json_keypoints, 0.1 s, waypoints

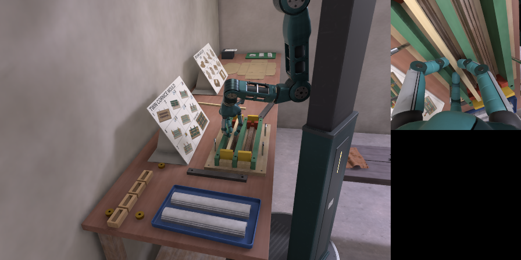R 261 105 74, -10 -5 -99, -86 50 6, 23, tips 0 -24 152, 10 6 154, -21 12 152. Base. Camera -451 978 701, 65 -59 -47, -70 -71 -8
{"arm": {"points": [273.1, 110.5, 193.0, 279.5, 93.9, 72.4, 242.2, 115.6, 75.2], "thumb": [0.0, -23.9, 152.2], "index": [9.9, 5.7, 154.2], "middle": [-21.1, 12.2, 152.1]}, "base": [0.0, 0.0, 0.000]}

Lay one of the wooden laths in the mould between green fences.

{"arm": {"points": [271.5, 109.8, 183.7, 273.3, 97.2, 63.5, 247.8, 112.1, 65.2], "thumb": [0.0, -18.6, 150.1], "index": [-6.9, -4.1, 144.4], "middle": [-14.4, 8.4, 149.2]}}
